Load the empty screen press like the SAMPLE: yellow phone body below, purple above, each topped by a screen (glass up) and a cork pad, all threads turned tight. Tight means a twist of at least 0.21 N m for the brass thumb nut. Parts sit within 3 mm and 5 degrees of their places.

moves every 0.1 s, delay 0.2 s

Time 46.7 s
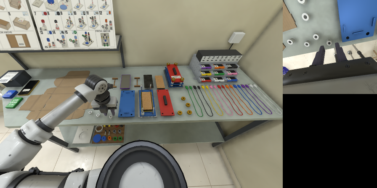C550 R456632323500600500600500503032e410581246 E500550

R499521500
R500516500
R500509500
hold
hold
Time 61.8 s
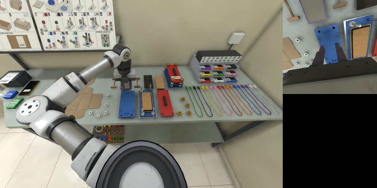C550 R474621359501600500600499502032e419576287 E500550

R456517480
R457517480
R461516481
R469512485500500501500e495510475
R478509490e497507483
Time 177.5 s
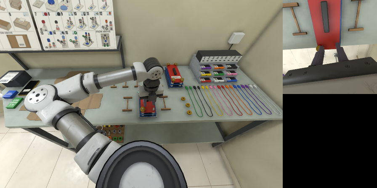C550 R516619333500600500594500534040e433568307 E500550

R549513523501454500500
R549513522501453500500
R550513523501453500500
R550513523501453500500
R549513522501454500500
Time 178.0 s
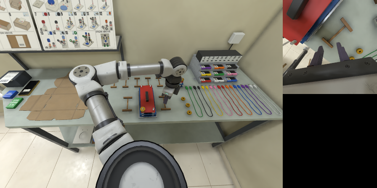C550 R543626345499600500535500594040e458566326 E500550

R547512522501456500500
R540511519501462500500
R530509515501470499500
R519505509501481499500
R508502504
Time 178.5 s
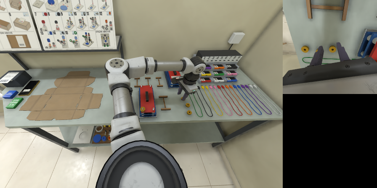C550 R568632355499600500458500591040e482568335 E500550

R501501501500499500500
hold
hold
hold
R501510500
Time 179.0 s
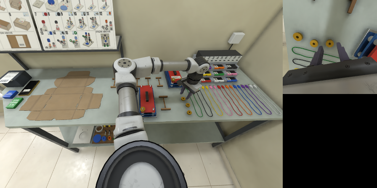C550 R571633357499600500448500586040e484568335 E500550

R502519500
R502521500
R500516500
R499509500
R500503500
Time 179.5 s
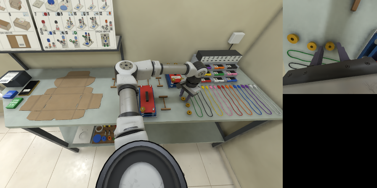C550 R571641357499600500448500586040e485572336 E500550

hold
R500500500500500500477
hold
hold
hold
hold
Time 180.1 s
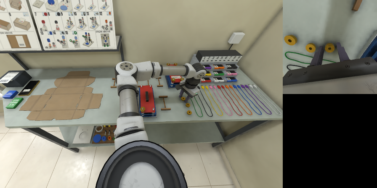C550 R571642357499600500448500586027e485572336 E500550

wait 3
R495491497500493500500
R487483493500484500500
R476481487500470499500e473491493
R467483481500459500500e463489489
R463483478500453500500e461487486
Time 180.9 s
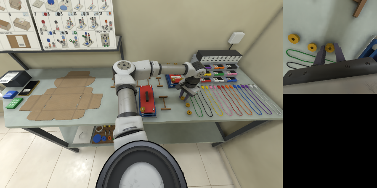C550 R567637355500600500435500576027e478569334 E500550

R462483478500452500500
R461483478499451501500
R461483478499451501500
R461483478499451500500
R461483478500451500500
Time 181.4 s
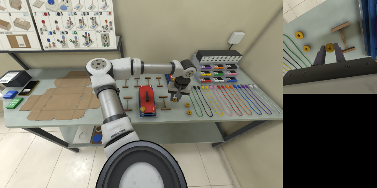C550 R547628344501600500400501497027e457561324 E500550

R462483478499451500500
R462483478499451500500e467483465
R464484479499453501500
R467487481499458501500
R477495487500471500500
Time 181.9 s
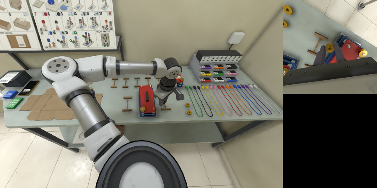C550 R526619332502600500441501419027e437550306 E500550

R487503493500483500500
R494505497499492500500
hold
hold
hold
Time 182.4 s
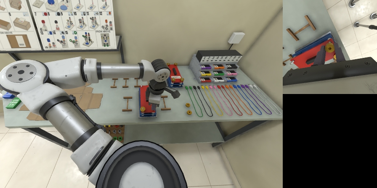C550 R517618327502600500477500403027e432547298 E500550

R501501500
R501503501
R501505501
R500505500
R500505500
R500505500
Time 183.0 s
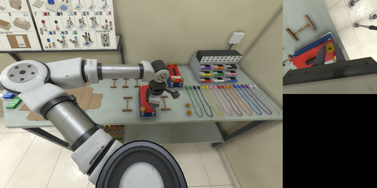C550 R518620327502600500476500403027e432548299 E500550

hold
hold
hold
R500503500
R499506500
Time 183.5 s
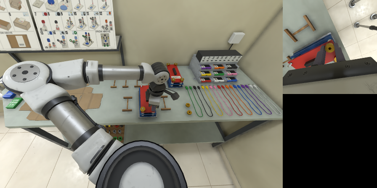C550 R518621327502600500476500403027e432549299 E500550

R499506500
R500505500500504500500
R500503500501522500500
R500501500501542500500e497514503
R500501500501551500500
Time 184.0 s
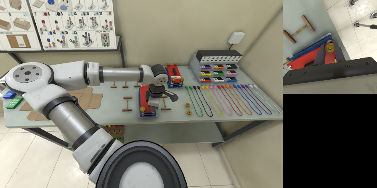C550 R517624327501600500463501407026e432551300 E500550

R500501500501553500500
R500501500500553499500
R500501500500553499500
R500501500501553499500e499516502
R500501500501554500500
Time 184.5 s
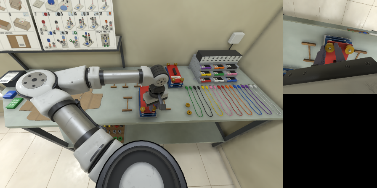C550 R517624327501600500403501478026e430558301 E500550

R500501500500554500500
R500501500500553499500
R500501500501553499500
R500501500501553500500
R500501500500553500500e500515503
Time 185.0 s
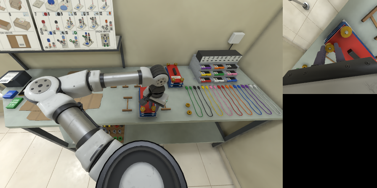C550 R517624327502600500428501570026e430564302 E500550

R500501500500554500500
R500501500500554499500
R500501500500553500500
R500501500501553500500
R500501500501553499500
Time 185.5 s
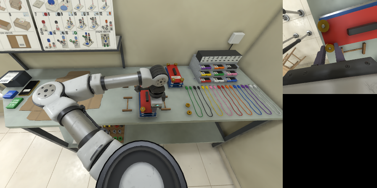C550 R518624327501600500519500598026e430570303 E500550

R500501500500553499500
R500501500500553500500
R500501500501553500500e501512502
R500501500501553500500
R500501500501553500500
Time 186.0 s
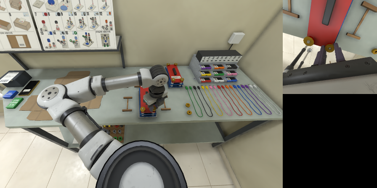C550 R517624327501600500593499538026e430575304 E500550

R501501500500553499500
R501501501500553499500
R501501501501553499500
R501501501501553499500e502509501
R501501500501550499510
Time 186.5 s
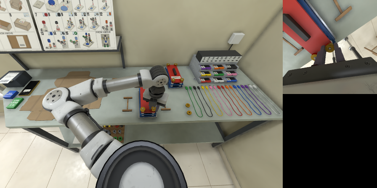C550 R517625327501600500582499443025e430579304 E500550

R501501500500532499500
R501501500500513500500
hold
hold
hold
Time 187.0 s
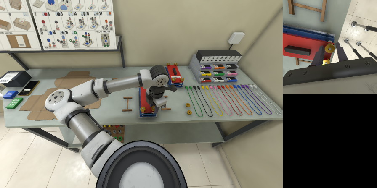C550 R518624327501600500545499411035e431580305 E500550

hold
hold
R500500500500478500500
R500499500500456500500
R500499500500448500500e499496499
R500500500500448500500
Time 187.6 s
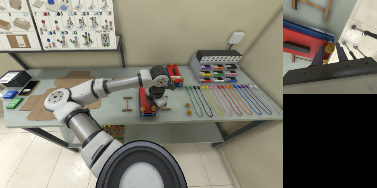C550 R518624327501600500571499430035e430579304 E500550

R500500500499448500500
R500500500499448500500
R500500500500447500500
R499500500500447500500
R499500500499448500500e500496499
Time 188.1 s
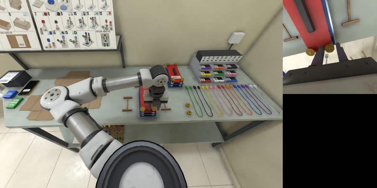C550 R518624327501600500598499520035e430575304 E500550

R500500500499448500500
R500500500499447500500
R500500500500447501500
R500500500500448501500
R500500500500448500500
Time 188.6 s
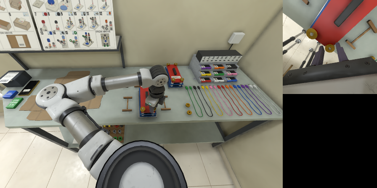C550 R517624327501600500538500593035e430571303 E500550

R500500500499448500500
R500499500499448500500
R500499500500447500500e499494498
R500500500500447500500
R500500500500448500500
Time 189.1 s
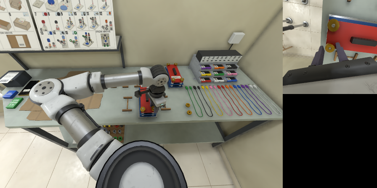C550 R517624327501600500444501583035e430566303 E500550

R500500500500448501500
R500500500499448501500
R500500500499447500500
R499500500500447500500
R500499500500448500500
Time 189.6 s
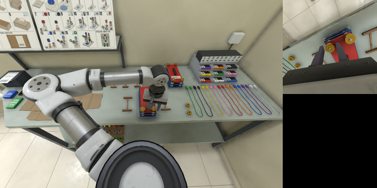C550 R517624327501600500400501500035e430560302 E500550

R500499500500448500500e502490498
R500500500499451500500
R500501500499469500500
R500500500
hold
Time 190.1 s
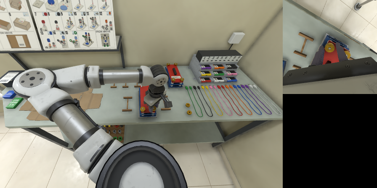C550 R517624327502600500434501425035e431554300 E500550

R500500500500500500485
hold
hold
hold
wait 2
R500500500500504500500
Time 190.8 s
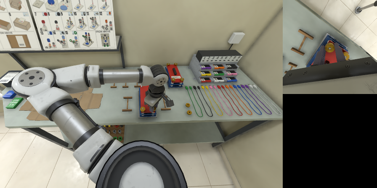C550 R517624327502600500435501424027e431554300 E500550

R500500500500522500500
R500500500501542500490
R500500500501551500500
R500500500501553500500
R500500500500553499500e498516502
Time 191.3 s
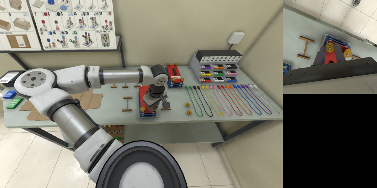C550 R517624327501600500410501457027e431557301 E500550

R500500500500553499500
R500500500500553499500
R500500500501553499500
R500500500501553499500
R500500500500553499500
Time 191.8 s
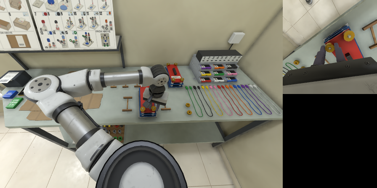C550 R517624327501600500414501552027e430564302 E500550

R500500500500553500500e499514502
R500500500500553500500
R500500500500553499500
R500500500500553499500
R500500500500553500500
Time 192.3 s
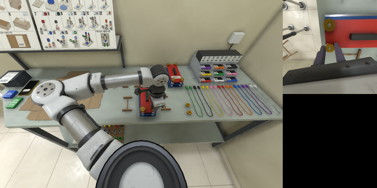C550 R518624327501600500496500600027e430570303 E500550

R500500500501553500500
R500500500501553499500
R500500500500553499500
R500500500501553500500
R500500500501553500500e501510502
